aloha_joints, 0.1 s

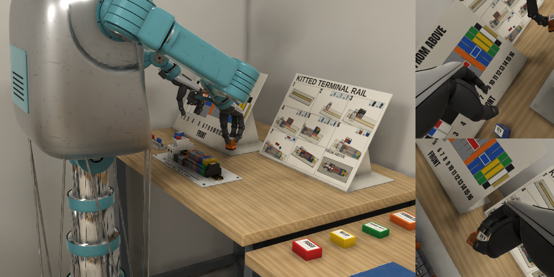R joints 61 11 -89 84 26 -63 64, 478 42 910, 0 0 -100, 93 37 0, 16, tips 15 29 124, 22 59 125, 5 60 125. L joints 16 43 -18 107 41 -65 8, 469 296 947, 0 0 -100, -95 30 1, 22, tips 15 -21 125, 16 -72 125, 6 -44 74. Torso joints 420. Base. Camera -446 -1428 1402, 48 84 -27, 87 -50 0
[0.274, 0.754, -0.316, 1.865, 0.716, -1.143, 0.139, 0.23, 0.015, -0.021, 0.125, 0.016, -0.072, 0.125, 0.006, -0.044, 0.074, 1.060, 0.189, -1.554, 1.473, 0.449, -1.095, 1.122, 0.16, 0.015, 0.029, 0.124, 0.022, 0.059, 0.125, 0.005, 0.060, 0.125, 0.420, 0.000, 0.000, 0.000]

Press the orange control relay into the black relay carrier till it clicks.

[0.272, 0.754, -0.316, 1.864, 0.716, -1.141, 0.138, 0.23, 0.015, -0.021, 0.125, 0.016, -0.073, 0.125, 0.007, -0.043, 0.075, 1.081, 0.092, -1.523, 1.565, 0.433, -1.347, 1.271, 0.01, 0.017, 0.048, 0.118, 0.021, 0.046, 0.120, 0.005, 0.052, 0.122, 0.420, 0.000, 0.000, 0.000]
